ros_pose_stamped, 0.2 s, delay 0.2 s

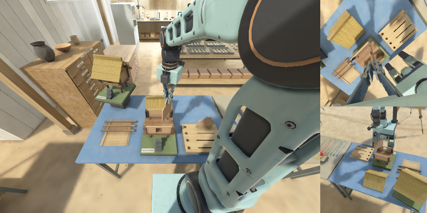R 415 94 335, -1 -1 -100, -48 -88 2, 5. Base. Head 0 47. Camera 0 135 721, 69 0 -73, 0 -100 0
pose: {position: {x: 0.4146, y: 0.0940, z: 0.3353}, orientation: {x: 0.969, y: -0.246, z: -0.002, w: 0.008}}
gripper: {position: 0.0052}
base: {forward: 0.0000, left: 0.0000, turn_left: 0.000}
head: {pan: 0.001, tilt: 0.816}

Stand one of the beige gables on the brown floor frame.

pose: {position: {x: 0.4162, y: 0.1754, z: 0.3361}, orientation: {x: 0.995, y: -0.101, z: 0.001, w: 0.001}}
gripper: {position: 0.0000}
base: {forward: 0.0000, left: 0.0001, turn_left: 0.000}
